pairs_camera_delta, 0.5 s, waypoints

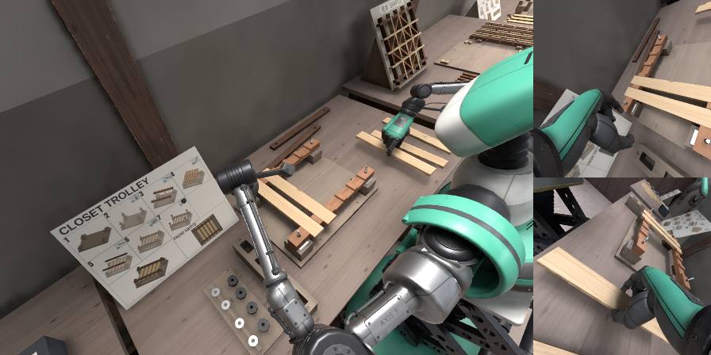R 484 -104 974, 11 67 74, -75 54 -37, 22, tips 15 21 124, 14 72 125, 6 45 63, -10 42 57, -22 41 51. L -39 51 697, 10 67 74, 16 72 -68, 30, tips 15 -16 124, 15 -78 125, 6 -44 74, -10 -40 66, -21 -39 60. Base. Camera 758, -10 -67 -73

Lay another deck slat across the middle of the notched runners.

R: position x=-104 y=+1 z=-62 rotation rx=+1.3 ry=+0.5 rz=-1.4 grip=-15 thumb thumb_x=+1 thumb_y=+23 thumb_z=-6 index index_x=+3 index_y=-22 index_z=-6 middle middle_x=+0 middle_y=+0 middle_z=+0 ring ring_x=+0 ring_y=+0 ring_z=+0 little little_x=+0 little_y=+0 little_z=+0 | L: position x=+0 y=+0 z=+0 grip=-1 thumb thumb_x=+0 thumb_y=+0 thumb_z=+0 index index_x=+0 index_y=+0 index_z=+0 middle middle_x=+0 middle_y=+0 middle_z=+0 ring ring_x=+0 ring_y=+0 ring_z=+0 little little_x=+0 little_y=+0 little_z=+0 | base forward=+0 left=+0 turn_left=+0.0
